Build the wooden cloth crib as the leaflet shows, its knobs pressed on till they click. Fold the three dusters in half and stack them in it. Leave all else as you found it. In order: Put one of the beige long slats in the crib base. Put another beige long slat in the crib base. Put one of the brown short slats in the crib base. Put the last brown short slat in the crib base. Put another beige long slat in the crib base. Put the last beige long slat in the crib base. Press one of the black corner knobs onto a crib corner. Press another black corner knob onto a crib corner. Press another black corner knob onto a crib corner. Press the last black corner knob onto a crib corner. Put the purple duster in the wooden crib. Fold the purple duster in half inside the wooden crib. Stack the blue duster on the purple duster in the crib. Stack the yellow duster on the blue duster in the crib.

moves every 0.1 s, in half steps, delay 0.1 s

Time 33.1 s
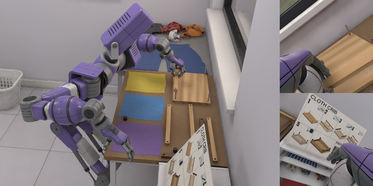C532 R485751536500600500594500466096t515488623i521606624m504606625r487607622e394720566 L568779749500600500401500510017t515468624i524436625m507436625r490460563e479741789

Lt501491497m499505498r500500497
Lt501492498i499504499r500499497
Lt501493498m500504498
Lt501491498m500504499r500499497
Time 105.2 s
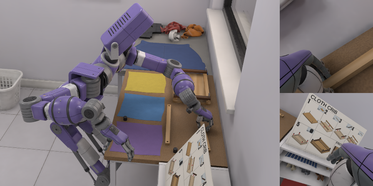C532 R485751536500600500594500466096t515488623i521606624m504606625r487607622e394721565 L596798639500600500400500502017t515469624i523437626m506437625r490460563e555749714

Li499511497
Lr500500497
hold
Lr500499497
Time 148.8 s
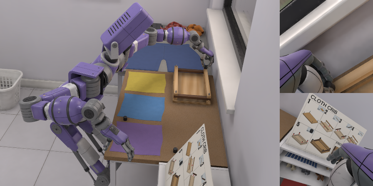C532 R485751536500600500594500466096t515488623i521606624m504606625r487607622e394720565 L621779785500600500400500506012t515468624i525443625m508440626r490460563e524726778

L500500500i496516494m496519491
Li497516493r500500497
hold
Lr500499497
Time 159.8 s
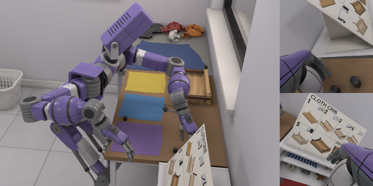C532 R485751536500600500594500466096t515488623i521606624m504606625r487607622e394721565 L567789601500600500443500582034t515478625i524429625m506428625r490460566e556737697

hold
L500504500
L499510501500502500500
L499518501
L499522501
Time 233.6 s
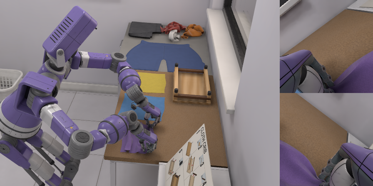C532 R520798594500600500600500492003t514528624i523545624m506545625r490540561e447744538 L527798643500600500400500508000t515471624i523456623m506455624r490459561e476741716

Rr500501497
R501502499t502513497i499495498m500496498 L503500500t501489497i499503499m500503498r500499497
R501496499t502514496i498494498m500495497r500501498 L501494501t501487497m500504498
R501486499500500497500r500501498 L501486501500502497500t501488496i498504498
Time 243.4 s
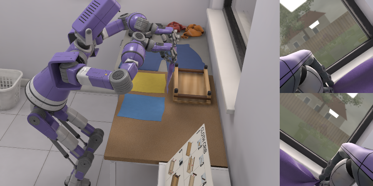C532 R553717681555583494583444491000t514531623i523544624m507545624r490543555e486713616 L558717731556583494418556509000t516468623i523454624m506456624r489456556e488713805

B511539500
B511538500
B510536500
B509535500
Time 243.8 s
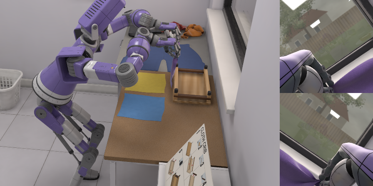C532 R559717697555583494583444491000t514531623i523544624m507545624r490543555e492713632 L565717746556583493418556509000t516468623i523454624m506456624r489456556e494713821

B509533500
B509531500
B508529500
B507526500
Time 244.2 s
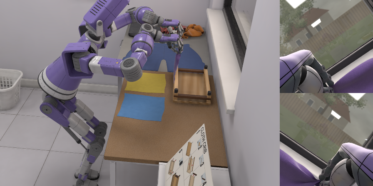C532 R564717710555583494583444491000t514531623i523544624m507545624r490543555e497713645 L570717760556583493418556509000t516468623i523454624m506456624r489456556e499713834

B506524500
B506521500
B505518500
B504515500
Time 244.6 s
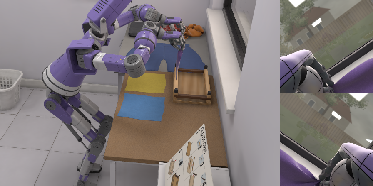C532 R568717719555583494583444491000t514531623i523544624m507545624r490543555e501713654 L573717769556583493418556509000t516468623i523454624m506456624r489456556e503713844

B503512500
B503508500
B502505500
hold
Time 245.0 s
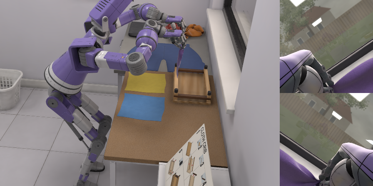C532 R570717725555583494583444491000t514531623i523544624m507545624r490543555e503713659 L575717774556583493418556509000t516468623i523454624m506456624r489456556e505713849

hold
hold
hold
hold
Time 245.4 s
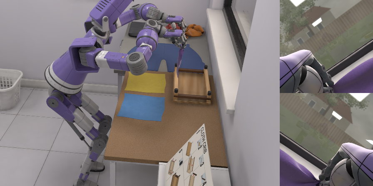C532 R570717725555583494583444491000t514531623i523544624m507545624r490543555e503713660 L576717774556583494418556509000t516468623i523454624m506456624r489456556e505713849

hold
hold
hold
hold
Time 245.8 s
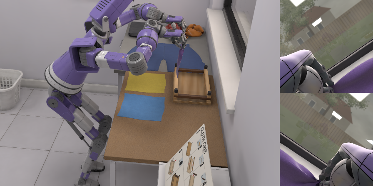C532 R570717725555583494583444491000t514531623i523544624m507545624r490543555e503713660 L576717775556583494418556509000t516468623i523454624m506456624r489456556e505713849

hold
hold
R506500500 L506500500
R513502498 L513502498
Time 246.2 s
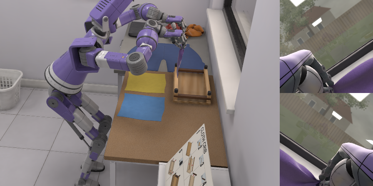C532 R570717725555583494583444491000t514531623i523544624m507545624r490543555e503713660 L576717775556583494418556509000t516468623i523454624m506456624r489456556e505713849

R520504497 L520504497
R524504498 L525504497
R531504497 L531502497
R540504496 L540504496501500501500
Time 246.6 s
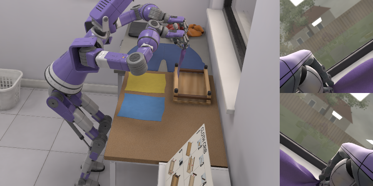C532 R574717724555583494583444491000t514531623i523544624m507545624r490543555e504714660 L579717774556583494418556509000t516468623i523454624m506456624r489456556e507713848

R547506495501500501500 L547506495
R551506493 L551508493500500503500
R551510493e507500513 L552510495
R552514495500500500500 L552512495e514500480
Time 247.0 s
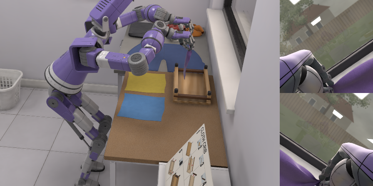C532 R583718723554584494583445491000t514531623i523544624m507545624r490543555e505715663 L588718773554584494417555509000t516468623i523454624m506456624r489456556e510714844

R551518493499500501500 L549518495500500500500
R549522495500500503500 L548520493500500503500
R548526493 L548526493
R547528495501500501500 L547528495
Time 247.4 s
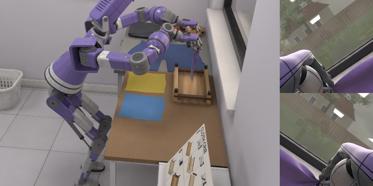C532 R593722722553585494584447491000t514531623i523544624m507545624r490543555e507716666 L598722772553585494416553509000t516468623i523454624m506456624r489456556e513715839

R545528496500500503500 L547532495501500501500
R542530496 L542530496500500503500
R531532497501500501500 L531532497500500503500
R520534497501500501500 L520532497
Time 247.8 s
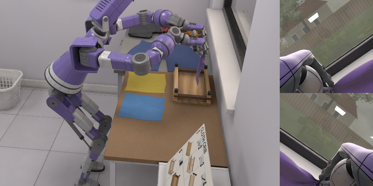C532 R602728721551586494585448491000t514531623i523544624m507545624r490543555e509719670 L608728771551586494415552510000t516468623i523454624m506456624r489456556e517717834

R510530498 L510530498501500501500
R504528498499500501500 L504528501e501504499
R500520500 L501522501
R500516500 L500514500499500501500
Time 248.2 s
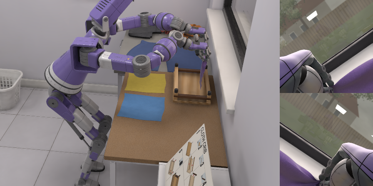C532 R605734721550586494586449490000t514531623i523544624m507545624r490543555e510723671 L611734770550586495414550510000t516468623i523454624m506456624r489456556e518720833

R500512500501500501500 L500510500
hold
L500500500
hold
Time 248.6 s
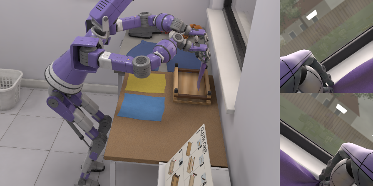C532 R605737721550587495586450490000t514531623i523544624m507545624r490543555e510724671 L611736770550587494414550510000t516468623i523454624m506456624r489456556e517720833

hold
hold
hold
hold
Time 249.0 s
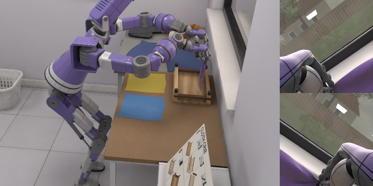C532 R605736721550587495586450490000t514531623i523544624m507545624r490543555e510724671 L611736770550587494414550510000t516468623i523454624m506456624r489456556e517720833

hold
hold
hold
hold
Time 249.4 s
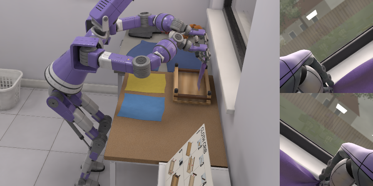C532 R605736721550587495586450490000t514531623i523544624m507545624r490543555e510724671 L611736770550587494414550510000t516468623i523454624m506456624r489456556e517720833

hold
hold
hold
hold
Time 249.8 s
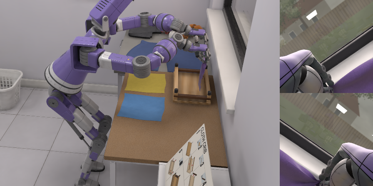C532 R605736721550587495586450490000t514531623i523544624m507545624r490543555e510724671 L611736770550587494414550510000t516468623i523454624m506456624r489456556e517720833

hold
hold
hold
hold
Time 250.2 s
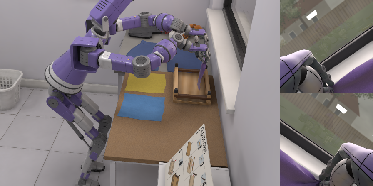C532 R605736721550587495586450490000t514531623i523544624m507545624r490543555e510724671 L611736770550587494414550510000t516468623i523454624m506456624r489456556e517720833

hold
hold
hold
hold
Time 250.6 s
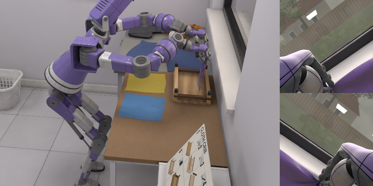C532 R605736721550587495586450490000t514531623i523544624m507545624r490543555e510724671 L611736770550587494414550510000t516468623i523454624m506456624r489456556e517720833

hold
hold
hold
R503504500 L503504500
R508508500499500501500 L507510498
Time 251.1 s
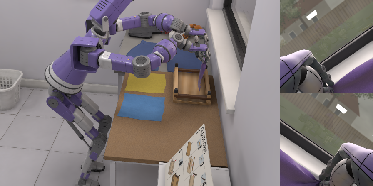C532 R605736721550587495586450490000t514531623i523544624m507545624r490543555e510724671 L611736770550587494414550510000t516468623i523454624m506456624r489456556e517720833

R510514498500500503500 L510516498501500501500
R507518498502500504500 L508520500502500504500
R496524502500500506500 L496524502500500506500
R483526503500500506500e497502492 L484526502500500506500
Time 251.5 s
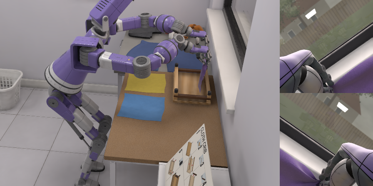C532 R607739721548588495587452490000t514531623i523544624m507545624r490543555e510724672 L612740770548588495413548510000t516468623i523454624m506456624r489456556e518721832

R475528503500500508500 L476528505502500507500
R473526502500500508500 L473528505502500510500
R473528502500500508500 L472528503500500508500
R473530502500500508500 L473528502500500508500
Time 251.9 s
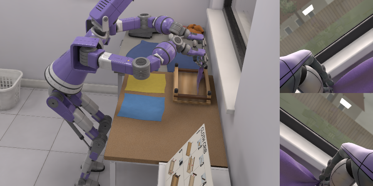C532 R601745721543590495590456490000t514531623i523544624m507545624r490543555e509725670 L607745771543590495411543510000t516468623i523454624m506456624r489456556e517723834

R473528502503500508500 L473528502502500507500
R472526503503500508500 L472528503500500508500
R472528503500500508500 L472530503502500510500e492500514
R473528502500500508500 L473526505502500510500
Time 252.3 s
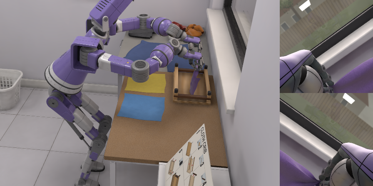C532 R596751722538592496592462490000t514531623i523544624m507545624r490543555e508728667 L601752772538592495408539510000t516468623i523454624m506456624r489456556e515725837

R473528502500500508500 L473526505502500507500
R472528503500500508500 L472528503502500507500
R472530503500500508500e494506492 L473530502502500507500
R473528502502500507500e494508492 L473528502500500508500
